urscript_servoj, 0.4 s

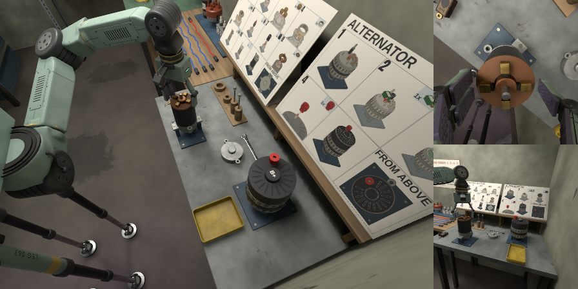R joints -78 106 67 108 67 105 100, 626 146 178, 0 0 -100, 68 -74 0, 85. Torso joints 583. Base. Camera 562 -398 679, 17 54 -82, 93 -35 -4
servoj([-1.3529, 1.8557, 1.1778, 1.8845, 1.1633, 1.8367, 1.7526])
rq_move(75)
set_torso([0.583])
set_base([0.000, 0.000, 0.0000])

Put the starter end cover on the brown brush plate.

servoj([-1.2880, 1.9179, 1.1408, 1.7918, 1.1138, 1.8840, 1.7515])
set_base([0.000, 0.000, 0.0001])
